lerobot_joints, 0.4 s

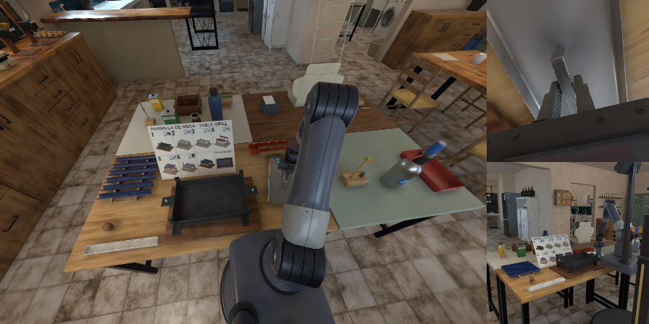R joints 21 51 95 0 34 -5, 461 -151 61, 0 0 -100, -27 -96 0, 21. Torso joints 535. Base. Head -8 52. Camera 16 142 793, 61 -9 -79, -14 -99 0
{"j1.pos": 20.6, "j2.pos": 51.4, "j3.pos": 94.8, "j4.pos": -0.1, "j5.pos": 33.6, "j6.pos": -4.8, "grip.pos": 19, "t1.pos": 534.5, "forward.pos": 0.0, "left.pos": 0.0, "turn_left.pos": 0.0, "pan.pos": -7.9, "tilt.pos": 52.0}

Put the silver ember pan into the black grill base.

{"j1.pos": 20.5, "j2.pos": 50.8, "j3.pos": 95.1, "j4.pos": -0.1, "j5.pos": 34.0, "j6.pos": -4.6, "grip.pos": 0, "t1.pos": 534.6, "forward.pos": 0.0, "left.pos": 0.0, "turn_left.pos": 0.0, "pan.pos": -7.9, "tilt.pos": 52.1}
